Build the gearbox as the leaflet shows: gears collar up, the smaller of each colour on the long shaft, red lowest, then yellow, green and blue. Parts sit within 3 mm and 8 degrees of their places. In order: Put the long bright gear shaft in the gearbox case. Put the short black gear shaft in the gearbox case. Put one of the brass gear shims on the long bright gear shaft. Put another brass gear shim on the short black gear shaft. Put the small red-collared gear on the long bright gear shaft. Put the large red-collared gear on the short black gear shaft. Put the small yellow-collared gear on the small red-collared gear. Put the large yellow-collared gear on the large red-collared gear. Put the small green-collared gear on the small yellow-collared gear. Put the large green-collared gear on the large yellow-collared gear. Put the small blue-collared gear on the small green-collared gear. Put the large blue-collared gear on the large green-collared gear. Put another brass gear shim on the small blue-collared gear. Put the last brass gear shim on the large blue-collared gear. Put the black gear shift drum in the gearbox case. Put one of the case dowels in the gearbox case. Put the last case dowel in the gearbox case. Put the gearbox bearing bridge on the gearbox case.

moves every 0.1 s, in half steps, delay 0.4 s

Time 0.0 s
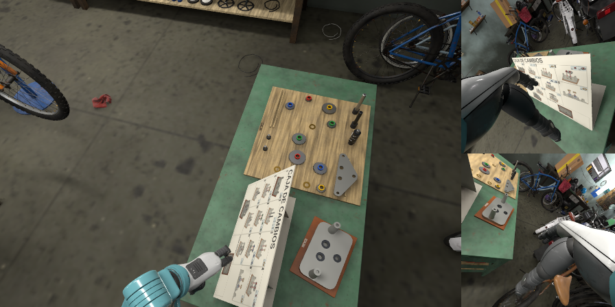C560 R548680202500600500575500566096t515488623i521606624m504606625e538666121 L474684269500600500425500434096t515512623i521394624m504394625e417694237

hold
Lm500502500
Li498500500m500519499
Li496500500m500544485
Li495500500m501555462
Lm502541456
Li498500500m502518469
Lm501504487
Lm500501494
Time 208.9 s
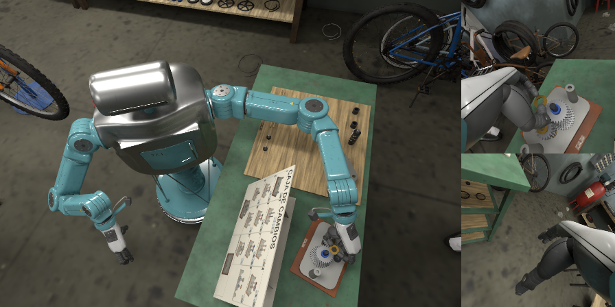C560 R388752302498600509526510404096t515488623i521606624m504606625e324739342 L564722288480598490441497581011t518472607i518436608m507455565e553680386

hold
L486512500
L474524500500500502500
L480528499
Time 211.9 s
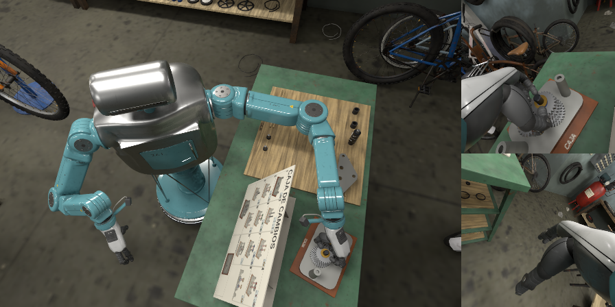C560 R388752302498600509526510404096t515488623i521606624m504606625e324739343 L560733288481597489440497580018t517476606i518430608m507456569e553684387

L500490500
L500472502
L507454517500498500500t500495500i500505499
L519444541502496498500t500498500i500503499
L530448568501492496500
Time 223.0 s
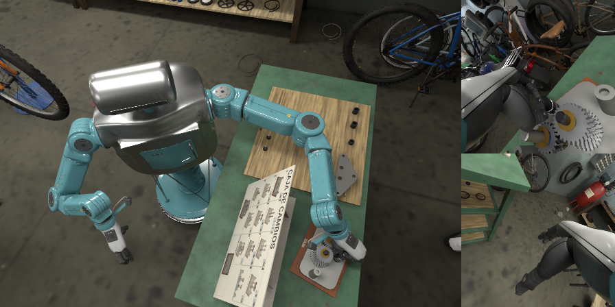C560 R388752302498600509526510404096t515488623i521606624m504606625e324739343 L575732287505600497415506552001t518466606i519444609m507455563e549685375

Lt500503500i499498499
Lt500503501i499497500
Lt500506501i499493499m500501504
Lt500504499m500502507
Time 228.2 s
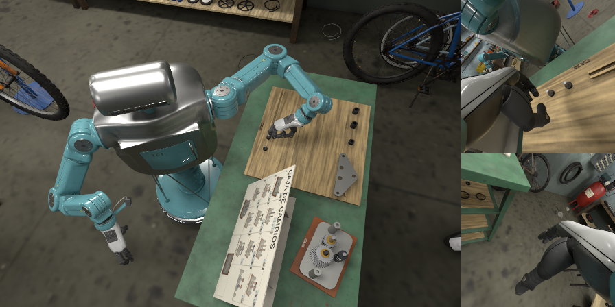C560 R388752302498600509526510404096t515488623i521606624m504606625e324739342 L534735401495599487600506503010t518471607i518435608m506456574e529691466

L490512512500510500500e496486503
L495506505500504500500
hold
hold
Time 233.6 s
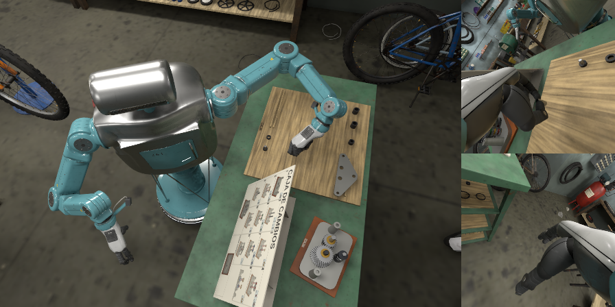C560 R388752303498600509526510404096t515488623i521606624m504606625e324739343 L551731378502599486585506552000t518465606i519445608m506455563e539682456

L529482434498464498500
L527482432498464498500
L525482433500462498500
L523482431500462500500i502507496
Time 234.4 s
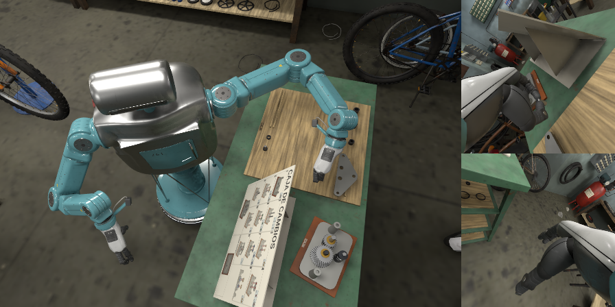C560 R388752302498600509526510404096t515488623i521606624m504606625e324739343 L564724350510599489545505589000t518465606i519445608m506455562e548680442

L518488430500462500500
L518490430500462498500
L516496430500464498500
L515502433500466498500
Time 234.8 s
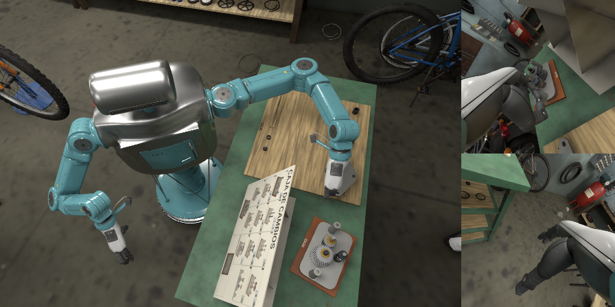C560 R388752303498600509526510404096t515488623i521606624m504606625e324739343 L568720335512599492520505598000t518465606i520445608m506455562e553681430

L514512443500470498500
L511522458500474498500
L506526477500482498500
L502524489500490498500t501495498i500506496
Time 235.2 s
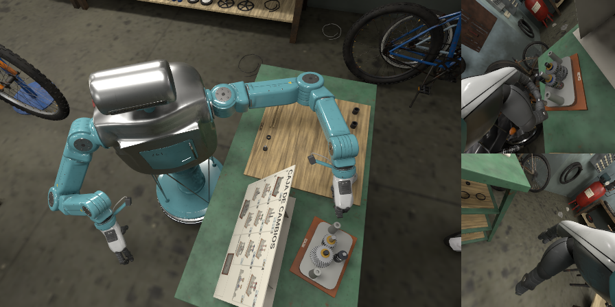C560 R388752302498600509526510404096t515488623i521606624m504606625e324739343 L572718320513599496492505600000t518465606i520445608m506455562e556685416

L501514496t501497499i499504497
L500506498m500500501
Li500503498m500501502
Lm500501503
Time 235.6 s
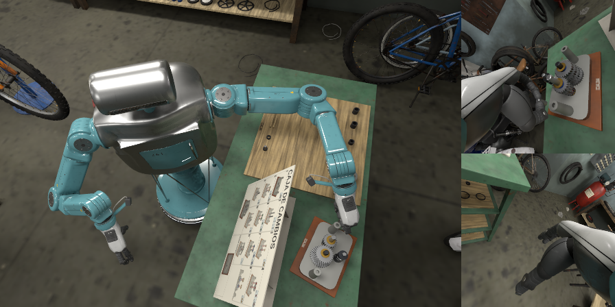C560 R388752302498600509526510404096t515488623i521606624m504606625e324739343 L574722311514599499474505596000t518465606i520445608m506455562e556687406

L500502502
L500512500
L500524500i501504498
L500524500
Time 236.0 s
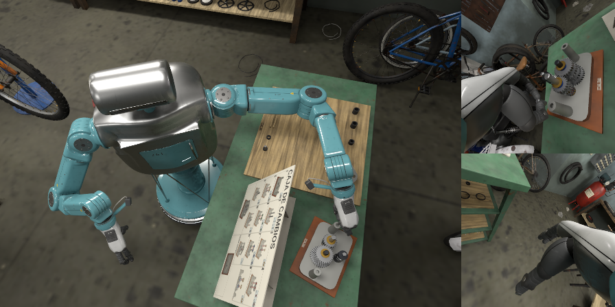C560 R388752302498600509526510404096t515488623i521606624m504606625e324739343 L574724310515599499472505596000t518465606i519445608m506455563e556688405

L500520500
L500518500m500500499
L500518500
hold
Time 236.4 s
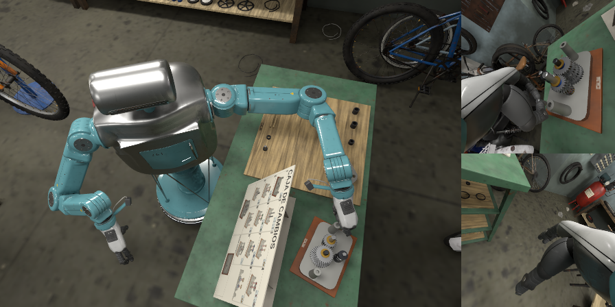C560 R388752302498600509526510404096t515488623i521606624m504606625e324739343 L574726310515599499472505596000t518465606i519445608m506456565e556688406

L500504500i500505497m500499499
hold
Lt501496498i501505497m500499499
Lt501497499i501504498
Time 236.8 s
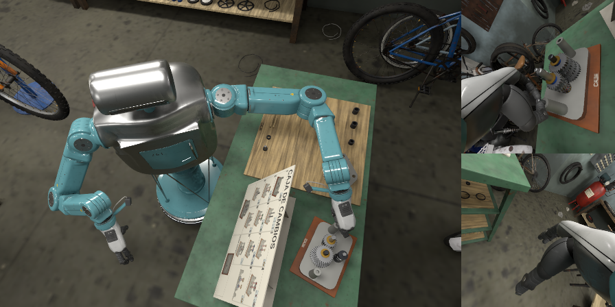C560 R388752302498600509526510404096t515488623i521606624m504606625e324739343 L574731310515599499472505596000t518465606i519445608m506456565e556689406

Lt500499500i500501500
Lt500501500i500499500m500501501
Lt500502500
Lt500502500i500498500
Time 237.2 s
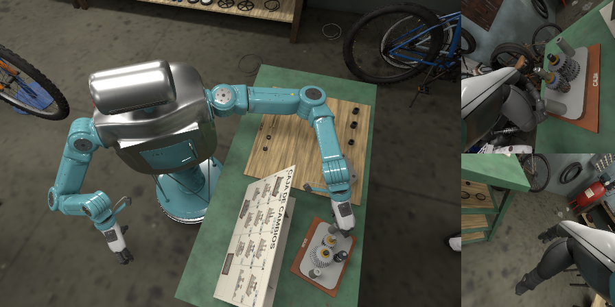C560 R388752302498600509526510404096t515488623i521606624m504606625e324739343 L574731310515599499472506596000t518465606i519445608m506455564e556689406

Lt500503501i500497500
Lt500505501i499493500m500500501
Lt499503500m500501505
Lt499500500m500501507
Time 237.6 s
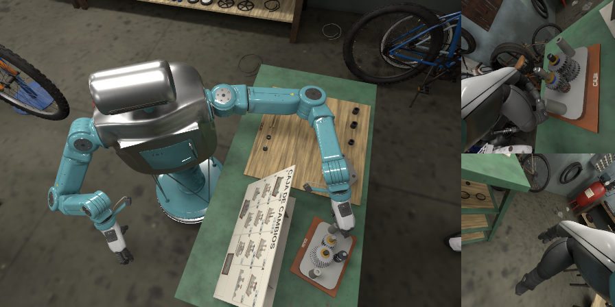C560 R388752302498600509526510404096t515488623i521606624m504606625e324739343 L574731310515599499472505596002t518467606i519444608m506456564e556689406

Lm500500506
Lt500498500m500500505
hold
L500496500
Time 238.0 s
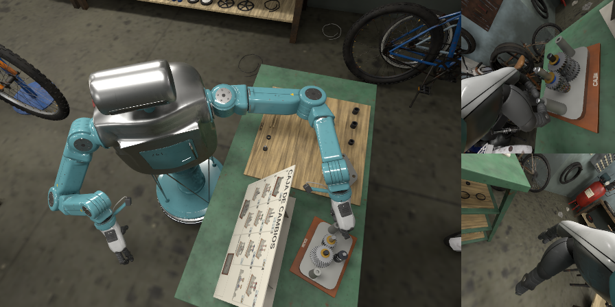C560 R388752302498600509526510404096t515488623i521606624m504606625e324739343 L574731310515599499472505596009t518471607i518438608m506456566e556689406

L500482500
L498464502t500501500i500499500
L495448507500508500500
L492438514500520500500
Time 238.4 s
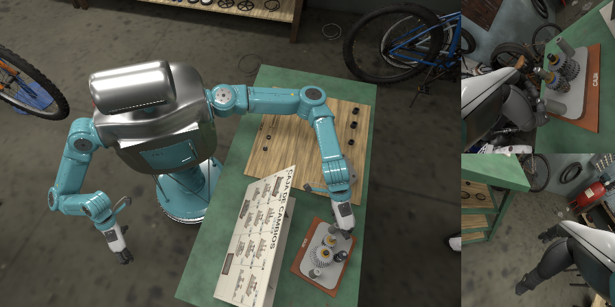C560 R388752302498600509526510404096t515488623i521606624m504606625e324739343 L574731310515599499472505596008t518469607i518437608m506457573e556689406

L483440529500528500500
L473452545500534500500
L465470559500536502500
L460486564500536502500
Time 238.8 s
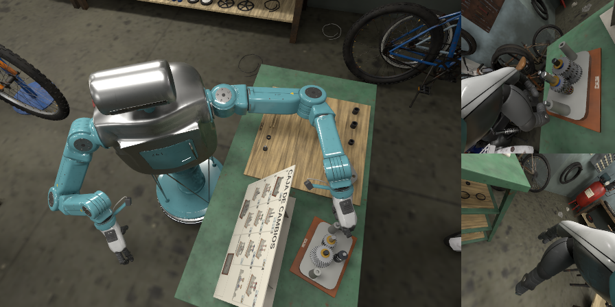C560 R388752302498600509526510404096t515488623i521606624m504606625e324739343 L574724311515599498474506596008t518470607i518436608m506457574e556688406

L459502566500538502500
L459510566500538502500e489490565
L461516566500536502500e485494564
L460520564500536500500e482498560
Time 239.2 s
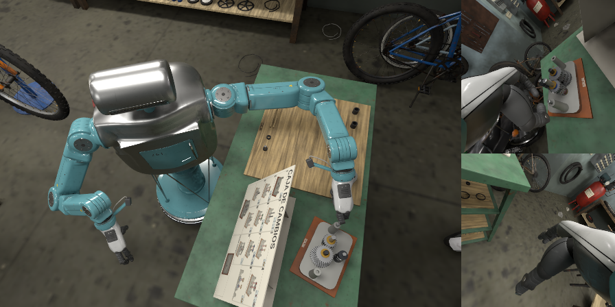C560 R388752302498600509526510404096t515488623i521606624m504606625e324739343 L569714319514599494498506600009t518470607i518436608m506457574e556684415

L461522566500538500500e479492556
L460524564502538502500e480496550
L460524564502536502500
L460524564500536502500
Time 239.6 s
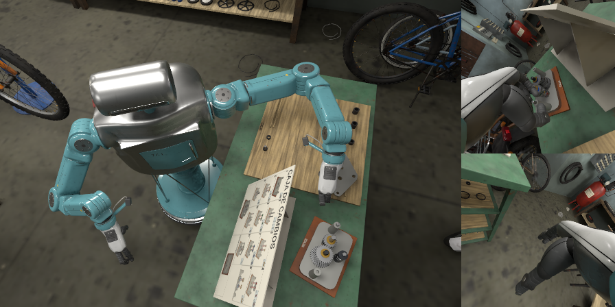C560 R388752302498600509526510404096t515488623i521606624m504606625e324739343 L560715333512599491524506597009t518470607i518436608m506457574e553682430

L462524563500536502500
L462524563502538502500
L460522564502538502500
L460522564500536502500
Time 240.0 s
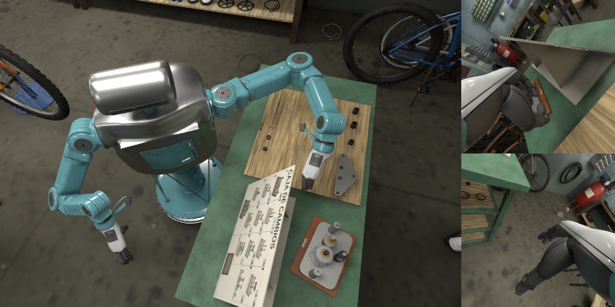C560 R388752302498600509526510404096t515488623i521606624m504606625e324739343 L551720346510599488550506587009t518470607i518436608m506457574e549681441

L462522563500536502500
L462522561500538500500
L462522561502538500500
L462524561502536500500
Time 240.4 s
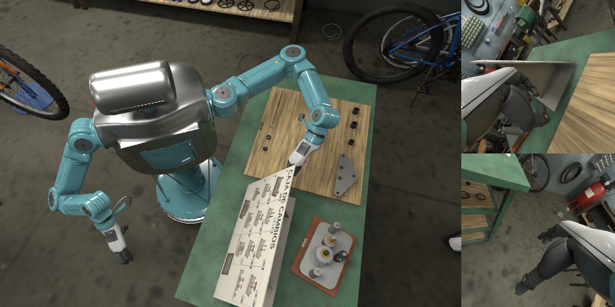C560 R388752302498600509526510404096t515488623i521606624m504606625e324739343 L543725360506599486571506570009t518470607i518436608m506457574e544681450

L460524564502536502500e476508526
L462524561500536502500
L464524559500536500500
L465524557502534500500
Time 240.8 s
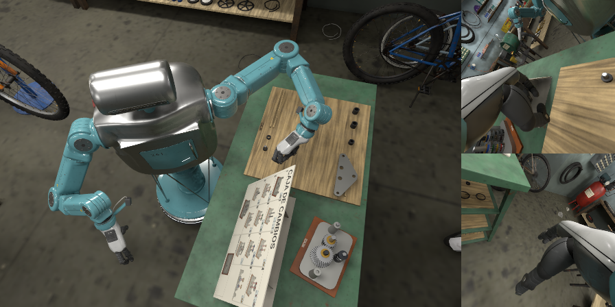C560 R388752302498600509526510404096t515488623i521606624m504606625e324739343 L535729373502599484588506548009t518470607i518436608m506457574e538681457

L470524550502530502500
L476522539500524502500
L484518527500516500500
L489516518502512500500
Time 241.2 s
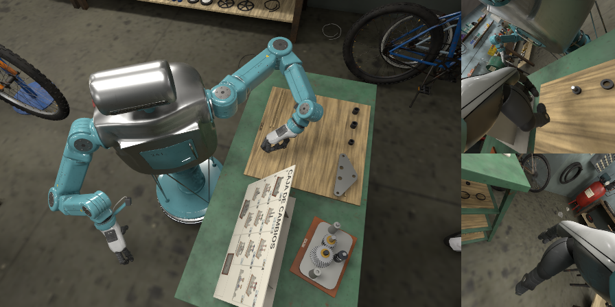C560 R388752302498600509526510404096t515488623i521606624m504606625e324739343 L526735387498599484597506523009t518470607i518436608m506457574e533682463

L493510509
hold
hold
hold
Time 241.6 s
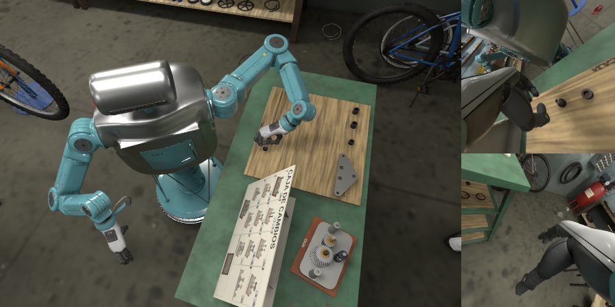C560 R388752302498600509526510404096t515488623i521606624m504606625e324739343 L521739395495599485600506505009t518470607i518436608m506457574e529682466

L501516504
L499532508
L499540508e498510502
L501542504
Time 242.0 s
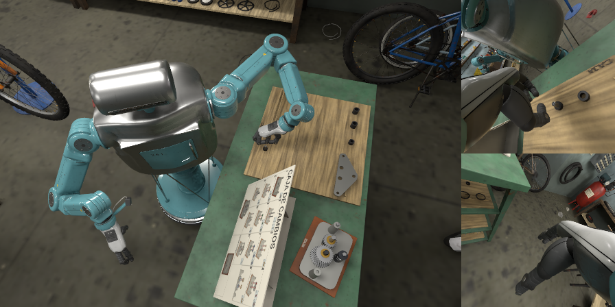C560 R388752302498600509526510404096t515488623i521606624m504606625e324739343 L520741397494599486600506502009t518470607i518436608m506457574e529681466

L500534502
L500522500
L500510500
L500504500
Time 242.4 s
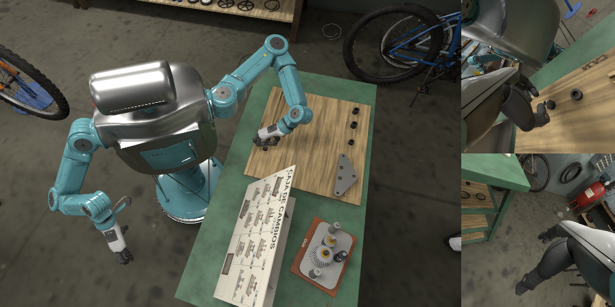C560 R388752303498600509526510404096t515488623i521606624m504606625e324739343 L520747398494599486600506503009t518470607i518436608m506457574e529682466

hold
Lt500497500i500503500
Lt500495500i500505500
Li500505500
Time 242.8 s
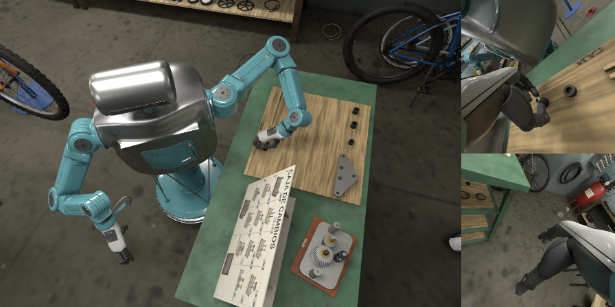C560 R388752302498600509526510404096t515488623i521606624m504606625e324739343 L520752398494599486600506503009t518470607i518436608m506457574e530683465

Li501506500
Li501506500
Lt500499499i501506499
Lt500501499i500501499
Lt500498498i500502498m500500499
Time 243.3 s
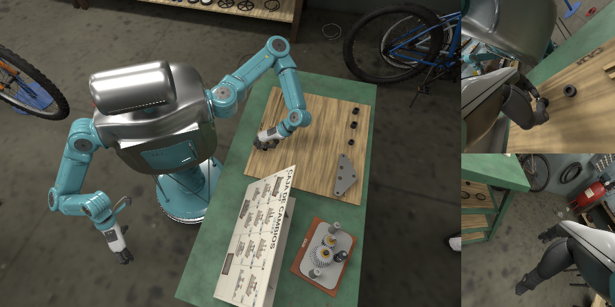C560 R388752302498600509526510404096t515488623i521606624m504606625e324739343 L520752398494599486600506503003t518466607i518440608m506457574e530683466

Lt501495497i501504497m500500497
Lt501495497
Lt501494497i501506497m500500497
L500496500m500500497
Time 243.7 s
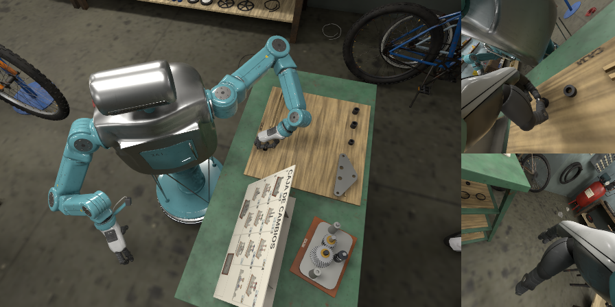C560 R388752302498600509526510404096t515488623i521606624m504606625e324739343 L520752398494599486600506503001t518466607i519444608m506457574e530683466

L500492500m500500497
L500486500m500500497
L500482500m500500497
L500480500
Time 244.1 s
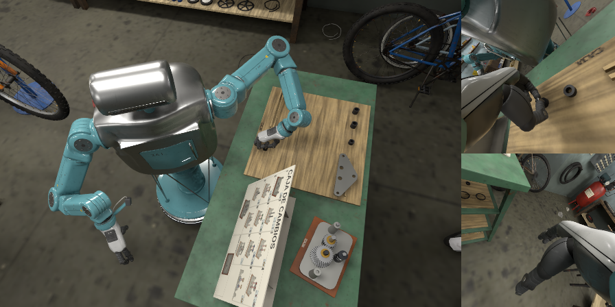C560 R388752302498600509526510404096t515488623i521606624m504606625e324739343 L520752398494599486600506503000t518465605i519444607m506457571e530683466

L500480500m500500497
L500486500
hold
L500500500i501506497m500499499
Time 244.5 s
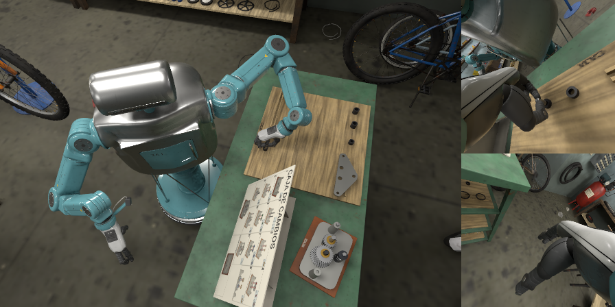C560 R388752302498600509526510404096t515488623i521606624m504606625e324739343 L520749398494599486600506503000t518465606i519445608m507457567e529683466

hold
L502498498
L507486483500494500500
L516474465500488500500
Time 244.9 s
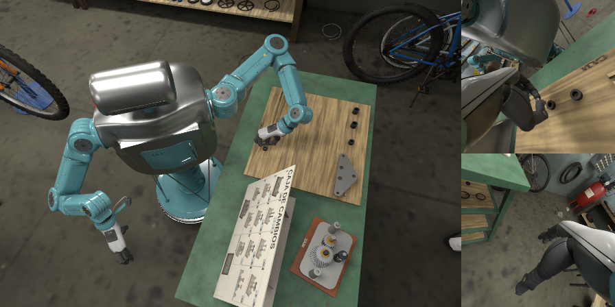C560 R388752302498600509526510404096t515488623i521606624m504606625e324739343 L520746398494599486600506503000t518465606i519445608m507456564e529682467

L528470440500480500500
L539472420500474500500e544512460
L545476409498470500500
L546478405498468500500
L546482403500468500500
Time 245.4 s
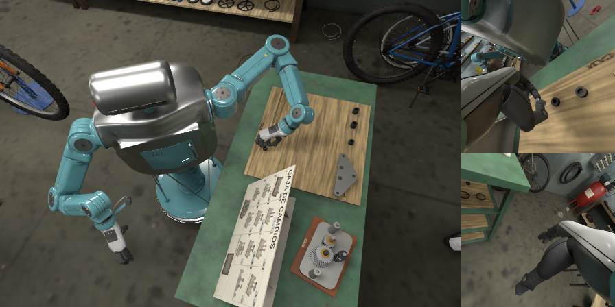C560 R388752303498600509526510404096t515488623i521606624m504606625e324739343 L522743394495599486600506507000t518465606i519445608m507456563e531682465

L544484401500468500500
L544484401500468498500
L542482399498468498500
L537482398498470498500
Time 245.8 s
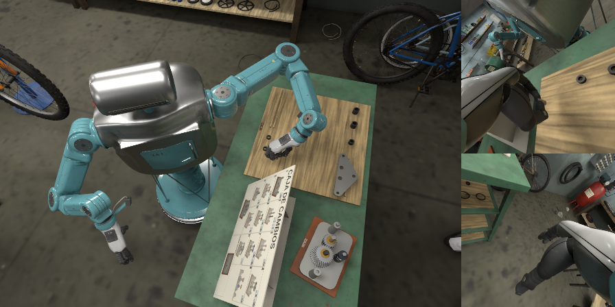C560 R388752303498600509526510404096t515488623i521606624m504606625e324739343 L531738376497599485596507528000t518465606i519445608m507456563e541684454

L535484397500470500500
L531484395500468500500
L527484396498468498500
L522484395498468498500
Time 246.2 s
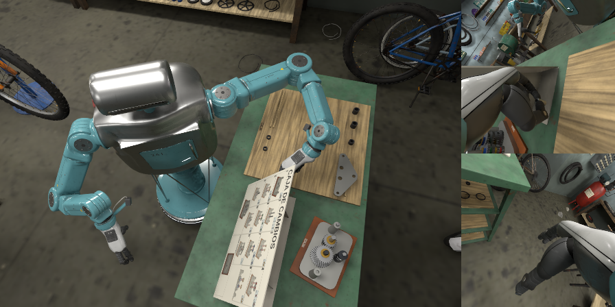C560 R388752303498600509526510404096t515488623i521606624m504606625e324739343 L540734355501599485587507549000t518465606i519445608m507456563e549684440

L520484393500468498500
L516484392500468498500
L514482392498468498500e501494415
L510484393498468498500e495488414
